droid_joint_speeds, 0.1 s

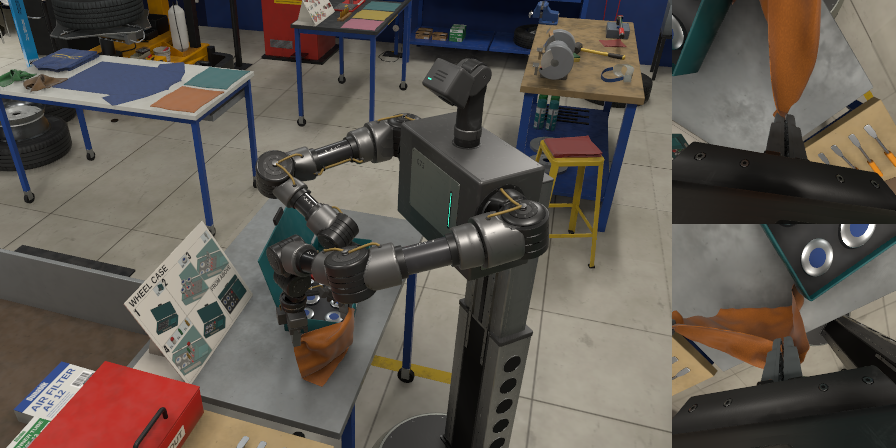R joints 86 6 -120 125 -67 -20 84, 331 -91 1000, 0 0 -100, -85 -53 0, 3. L joints 79 -12 -105 67 -74 -5 -20, 489 -62 988, 0 -1 -100, 15 99 -1, 2. Torso joints 933. Base. Camera 881 1136 2168, -33 -77 -54, -91 40 -2

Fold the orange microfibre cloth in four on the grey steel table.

[0.26, 0.07, 0.13, 0.09, -0.01, 0.27, -0.44, 1.00, 0.46, -0.06, -0.36, 0.06, 0.24, 0.56, 0.48, 0.95, -0.007, 0.000, 0.000, 0.00]
